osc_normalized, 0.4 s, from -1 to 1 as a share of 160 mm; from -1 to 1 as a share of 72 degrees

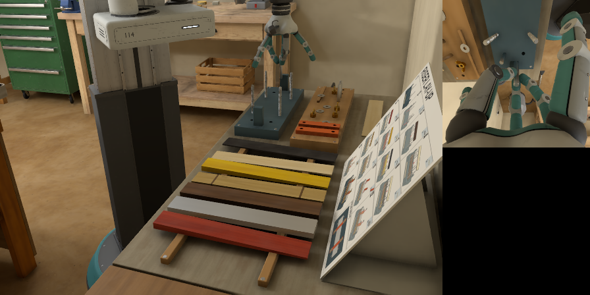R 176 440 112, 0 1 -100, -98 21 0, 7, tips 0 -11 146, 99 -32 140, 7 9 146, -7 9 146, -99 -32 140. Camera 1382 -328 491, -82 37 -44, 43 90 -5

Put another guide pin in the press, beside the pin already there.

[-0.068, -0.093, -0.205, 0.002, -0.003, 0.097, 1.00, 0.000, 0.014, -0.010, -0.034, 0.011, 0.019, -0.001, -0.006, -0.006, 0.009, -0.015, -0.007, 0.034, 0.011, 0.019]
